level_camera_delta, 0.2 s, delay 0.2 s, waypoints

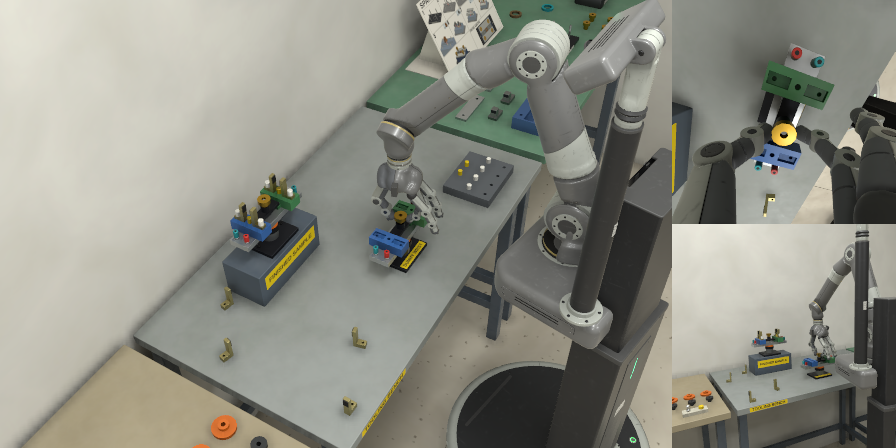R 83 1350 1432, 1 100 2, 96 -1 -28, 27, tips 0 -27 176, 30 95 176, 0 24 178, -30 95 176. Base. Camera 1494, -4 69 72, 100 6 0

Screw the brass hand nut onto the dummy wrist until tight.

R500499500500499500503t500498500i500500500m500502500r500500500
